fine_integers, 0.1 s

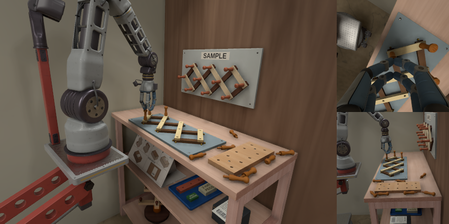R 658 79 106, 1 2 -100, 93 36 1, 0, tips 19 -4 146, 18 9 145, -18 6 146, -18 -6 146. Base. Camera 18 -700 371, 69 67 -28, 70 -71 2
65813,7889,10609,-17694,-25927,-292,0,1850,-366,14588,1842,850,14540,-1842,625,14614,-1842,-567,14637,0,0,0

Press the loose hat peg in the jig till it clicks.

65341,7648,9709,-17766,-25961,49,0,1850,34,14488,1842,50,14440,-1842,125,14414,-1842,-67,14437,2,0,0
